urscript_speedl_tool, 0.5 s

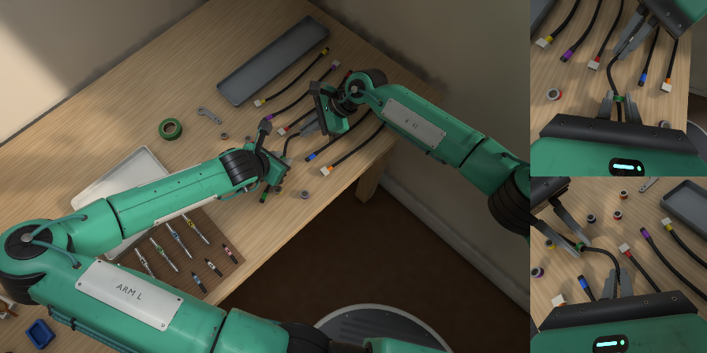R 12 835 488, -64 76 -4, -16 -8 98, 7. L -47 835 410, 42 77 48, 75 0 -66, 21. Camera 860, -10 91 40, 99 11 0

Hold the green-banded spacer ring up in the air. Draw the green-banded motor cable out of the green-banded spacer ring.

speedl(in_tool([0.127, -0.043, -0.139, 0.11, 0.01, -0.13]), a=5) # right
rq_move(255) # right
speedl(in_tool([0.081, 0.013, -0.173, -0.16, 0.07, 0.17]), a=5) # left
rq_move(255) # left
